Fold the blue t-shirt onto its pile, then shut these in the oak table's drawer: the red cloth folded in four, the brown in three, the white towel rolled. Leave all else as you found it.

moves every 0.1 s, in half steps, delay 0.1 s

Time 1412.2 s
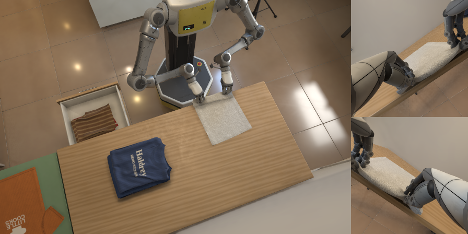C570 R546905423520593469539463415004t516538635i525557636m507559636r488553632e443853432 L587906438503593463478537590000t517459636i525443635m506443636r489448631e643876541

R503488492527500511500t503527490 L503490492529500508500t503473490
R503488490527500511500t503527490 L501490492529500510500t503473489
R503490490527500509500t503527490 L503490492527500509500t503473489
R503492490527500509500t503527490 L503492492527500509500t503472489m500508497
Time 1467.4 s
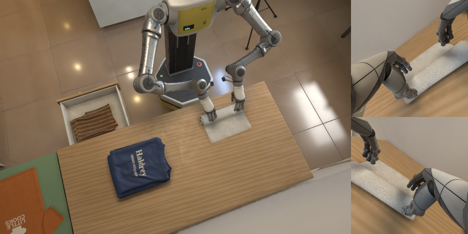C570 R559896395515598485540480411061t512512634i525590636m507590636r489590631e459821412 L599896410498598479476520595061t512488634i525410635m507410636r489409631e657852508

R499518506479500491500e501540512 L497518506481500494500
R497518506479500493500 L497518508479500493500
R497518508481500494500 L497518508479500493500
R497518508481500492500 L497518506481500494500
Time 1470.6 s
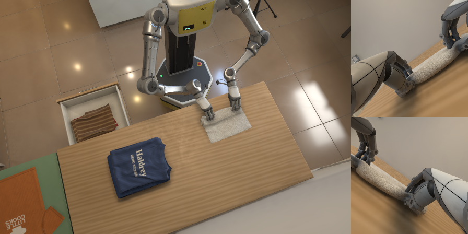C570 R560907393528579445534438429013t517539632i524566634m507569635r489566632e461844421 L600907409512579440482561577013t517462633i525433635m507432635r489434632e647870524

R500502502494500499500t500513496i499492498m500495499r500498500 L498502502494500497500t501485495i499510497m500506498r500503499
R500502502494500499500t500511496 L498502502494500497500t501487496
R500502502494500497500t500511496i499492498m499494498r500497500 L500502502494500497500t500487496
R498502502496500498500t500512496i499491498 L500502502496500500500t501487495m499506498r500503500
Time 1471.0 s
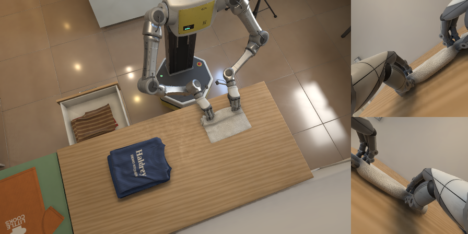C570 R560908394529576442533435432008t517542631i524565634m507568635r489565632e461845422 L600908409513576437484565574010t517459632i525434635m507433635r489435632e645871525

Rt500512496m500494498 L500500502498500500500t501487495i499510497m499507498
Rt500513496i499491497m500494498r500498499 L500500500498500500500t501487495r500504499
Rt501513495i499491497m500493498r500497499 L500500500t501487495
R500500500498500500500t501513495i499490497 Lt501486495m500507498
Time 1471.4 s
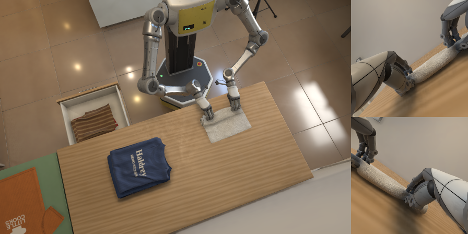C570 R560908394530575441533434433007t517542632i524564635m506567635r489564632e461846422 L600908409514575435484566573009t517459632i525434635m506434635r489436632e645871525

Rt501513495 Lt501486495i499510497
R498496502506500503500t501514495 L500496500504500500500t501486495
R498490502517500506500t501514495m500493497r500497500 L500490500515500506500t501485495i498511497r500504499e514484486
R500486500525500509500t501514495 L500484502527500509500t501485495
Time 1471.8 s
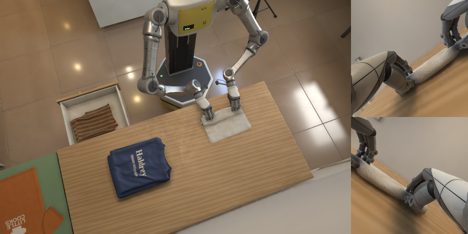C570 R560908394529577443534436431007t517542632i524564635m506566635r489563632e461846422 L600908409513577437483564575009t517460632i525435635m506434635r489436632e645871525

R500482500529500510500t501515494i499490496e494460479 L500484502531500510500t501484494m500507497
R498482502529500510500t501515494i499490496e496458479 L500482502529500510500t501483494i499511496m500507497
R500482504529500510500t501515495m500493498e498458482 L498482504529500510500t501483494r500503500
R500482502529500511500t501515494e500458482 L498482504529500510500t501483494
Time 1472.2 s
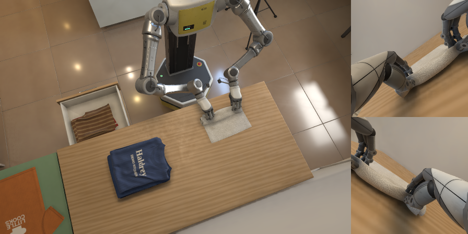C570 R560905394523589461538455419006t517542633i524563634m506565635r489561632e459838418 L600905409506589455479545587008t517460633i524436635m507435635r489438631e650865520

R500482502529500511500t501516494e502454480 L500484502529500510500t501483494m500507498
R500484502529500510500t501516494i499490497r500498499 L498486502529500510500t501482494
R498488502527500509500t501517494 L498488504529500510500t502482493
R498490504525500509500t501517494 L498488504527500507500t502481493i499510497r500502499
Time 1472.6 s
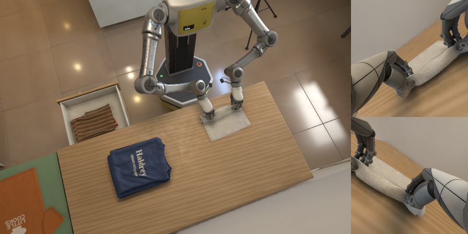C570 R559903395516597482540477411006t517541633i524562634m506564635r489560632e459829415 L599903410499597476477523594008t517461634i525437634m507437635r489439632e654858513

R497490506525500509500t502518493m500494498 L498490504525500507500t502481493m499506498
R497490506527500509500t502518493i499491497m500493498r500498500 L497490506525500509500t502481493
R497492506527500511500t502519493e516456486 L499490506527500509500t502480493i498510497m499507498r500502500
R498492504525500511500t502519493i499491497e520456486 L500492504527500509500t502480493
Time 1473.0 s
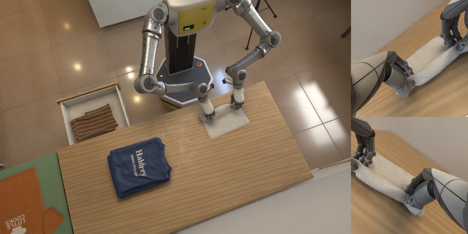C570 R559902397509600502541498409006t517540634i524561634m506563635r489559631e460821412 L599901412492600496476502597007t517462634i525438635m506437635r489440631e656852507

R498492504525500509500t502519493i499491497e518460488 L498494504525500509500t502479493r500503500e502466464
R497492506525500509500t502520493e519460490 L498492504525500507500t502479492i499510496
R497492506525500509500t502520493i499491497r500499500 L499492506527500507500t502479492m500507497
R498494502527500509500t502520493m500493498 L500494504527500509500t502479492i499511496r500502499
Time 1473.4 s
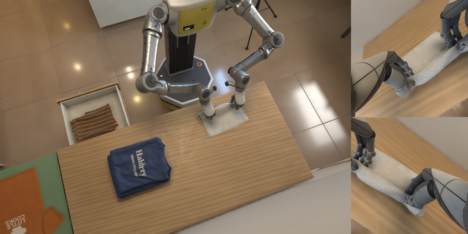C570 R558901399502598521541518410005t517540634i525560634m506563635r489558632e463812410 L598900413486598515476482595006t517461634i525439635m506438635r489441632e657845500

R500496498527500511500t502521492i498490497r500498500 L500498500527500509500t502479492
R502498496527500511500t502521492 L500498496529500510500t502479492
R500502496529500510500t502522491 L501500494529500510500t502478492m500507498
R500502496529500510500t502522491i499490496m499493497r500498499 L500500496529500510500t502478492r500502500
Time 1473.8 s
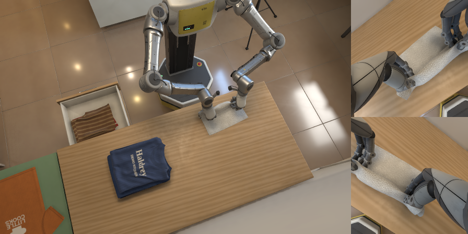C570 R558900399495591541538540417005t517539634i524559635m507562635r489557632e469806408 L598900414478591536478460589006t517462634i525440635m506439635r489442632e656840493

R500500496529500511500t502522491 L500500496529500510500t502478492
R500500496529500511500t502522491 L500502496529500510500t502477492
R500502496529500511500t502522491r500499500 L502502496529500510500t503477491
R502500498523500509500t502523492 L500500498521500509500t503476491r500502499
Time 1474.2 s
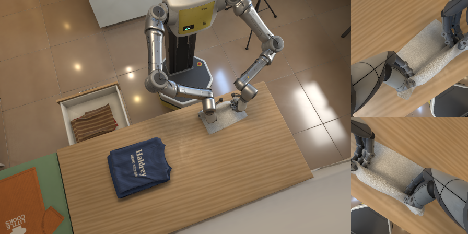C570 R558901398488577563534563430005t517539634i525558634m506561635r489557631e478805408 L598901414471577557483437576006t516462635i525441634m506440635r489443632e650837484

R500500502t502523492 L500498500510500503500t503476491i498510497m500507498
R498498504t502523492 Lt503476491
Rt503523491r500499500 Lt503476491i498510496
Rt503523491m500493498 L498498502500500500500t503475491i498510496r500502500
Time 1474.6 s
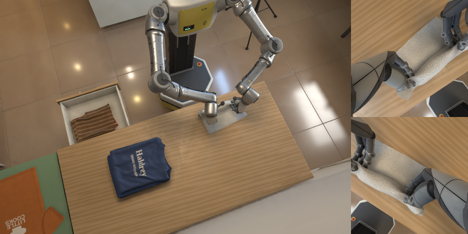C570 R558901398486573566532567433005t517539635i525558634m506561635r489557632e480806408 L598901413470574561484433573005t516463635i525441635m507440635r489444631e649836482

Rt503523491 Lt503475491
Rt503523491 Lt503475491
Rt503523491m500493497r500498499 L500498502t503475491m500507497
R500498498504500500500t503524491i498490497 L500498500504500500500t503475491
